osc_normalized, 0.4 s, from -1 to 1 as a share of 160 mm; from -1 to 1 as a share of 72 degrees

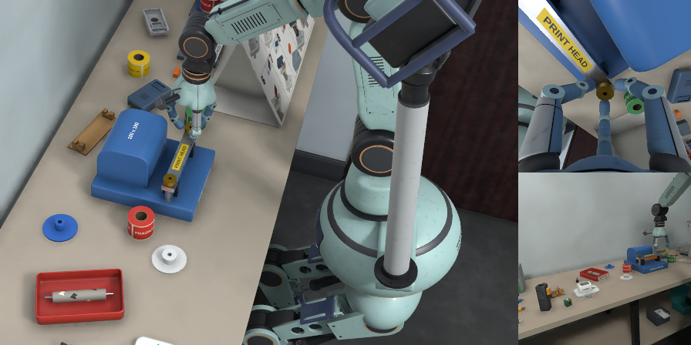R 367 -5 108, 0 0 -100, 35 -94 0, 34, tips 0 -25 146, 21 12 146, -22 13 146. Camera 182 1252 1354, 1 -68 -73, -98 -16 13

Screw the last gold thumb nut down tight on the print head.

[0.000, 0.001, 0.006, -0.002, -0.002, 0.710, 0.53, 0.000, 0.000, 0.000, 0.000, 0.000, 0.000, 0.000, 0.000, 0.000]
